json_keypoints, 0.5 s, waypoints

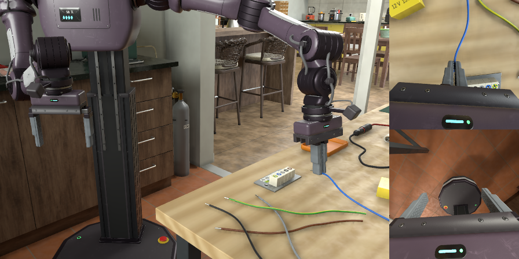R 442 37 921, 0 0 -100, 0 -100 0, 110. L 444 642 860, 11 10 -99, 53 -85 -3, 3. Camera 1215 382 1222, -94 -4 -33, -4 100 0
{"right": {"points": [442.0, 37.2, 1040.7, 441.7, 102.0, 920.6, 441.8, -28.0, 920.8]}, "left": {"points": [430.0, 629.9, 978.6, 449.7, 632.7, 859.8, 437.7, 652.1, 860.4]}}

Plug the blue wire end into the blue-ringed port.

{"right": {"points": [442.3, 37.4, 1040.6, 442.2, 102.2, 920.5, 442.2, -27.8, 920.7]}, "left": {"points": [388.7, 574.2, 993.5, 447.9, 612.2, 895.7, 436.1, 628.3, 896.9]}}
